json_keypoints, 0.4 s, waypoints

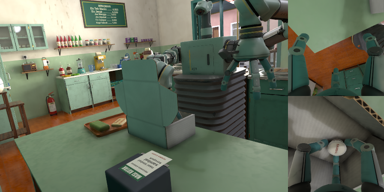R 571 126 23, 0 0 -100, 3 100 0, 51, tips 0 -32 146, 29 17 147, -29 17 147. L 496 409 203, 0 0 -100, 0 -100 0, 142, tips 0 82 147, 71 -41 147, -71 -41 147. Base. Camera 1125 630 350, -65 -73 -22, -73 68 -11
{"right": {"points": [571.1, 126.0, 142.7, 569.8, 90.6, 22.7, 571.8, 161.2, 22.7], "thumb": [0.0, -32.1, 146.3], "index": [29.4, 17.0, 146.5], "middle": [-29.4, 17.0, 146.6]}, "left": {"points": [496.0, 409.6, 323.3, 495.8, 328.3, 203.4, 495.7, 490.4, 203.1], "thumb": [0.0, 82.0, 146.6], "index": [71.1, -41.0, 146.5], "middle": [-71.1, -41.0, 146.5]}, "base": [0.0, 0.0, 0.000]}

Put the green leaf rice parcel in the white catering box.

{"right": {"points": [570.1, 119.8, 220.7, 567.8, 56.7, 100.8, 571.8, 182.7, 100.7], "thumb": [0.0, -60.6, 146.4], "index": [52.8, 30.8, 146.5], "middle": [-52.7, 30.8, 146.6]}, "left": {"points": [495.9, 409.7, 323.2, 495.8, 328.3, 203.5, 495.8, 490.4, 203.0]}}
